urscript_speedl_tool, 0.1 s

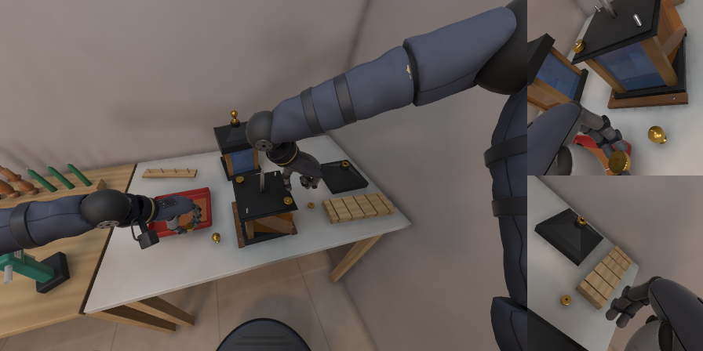R 97 371 335, -1 100 -1, 95 1 30, 37, tips 15 21 124, 24 73 125, 6 73 125, -9 40 66, -21 39 60. L -217 476 267, 0 100 0, -63 0 -77, 19, tips 14 -29 124, 23 -62 125, 6 -64 125, -10 -43 57, -22 -42 51. Base. Head 0 45. Camera 590, 0 70 71, 100 0 0

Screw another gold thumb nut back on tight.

speedl(in_tool([0.022, 0.099, 0.002, 0.00, -0.01, -1.44]), a=5) # right
rq_move(157) # right
set_thumb([0.000, 0.000, 0.000]) # right
set_index([0.000, 0.000, 0.000]) # right
set_middle([0.000, 0.000, 0.000]) # right
set_ring([0.000, 0.000, 0.000]) # right
set_little([0.000, 0.000, 0.000]) # right
speedl(in_tool([0.026, -0.101, -0.195, 0.00, 0.00, -0.13]), a=5) # left
rq_move(245) # left
set_thumb([0.000, 0.000, 0.000]) # left
set_index([0.000, 0.000, 0.000]) # left
set_middle([0.000, 0.000, 0.000]) # left
set_ring([0.000, 0.000, 0.000]) # left
set_little([0.000, 0.000, 0.000]) # left
set_base([0.000, 0.000, 0.00])
set_head([0.00, 0.00])
